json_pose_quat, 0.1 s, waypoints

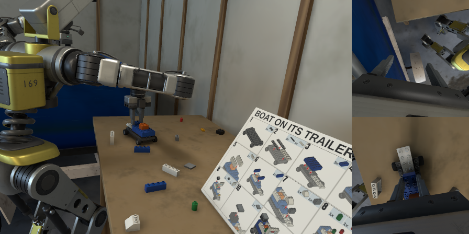R 362 -184 71, 0 0 -100, 89 -46 0, 30. L 310 222 312, 0 0 -100, -91 -42 0, 86. Base. Camera -548 -809 419, 87 41 -27, 45 -89 9
{"right": {"position": [0.362, -0.184, 0.071], "rotation": [0.000, 0.854, 0.520, 0.001], "gripper": 0.030}, "left": {"position": [0.310, 0.222, 0.312], "rotation": [0.000, 0.843, -0.538, 0.001], "gripper": 0.086}, "base": [0.000, 0.000, 0.000]}

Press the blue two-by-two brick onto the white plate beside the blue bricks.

{"right": {"position": [0.361, -0.185, 0.067], "gripper": 0.020}, "left": {"rotation": [0.002, 0.841, -0.541, 0.007]}}
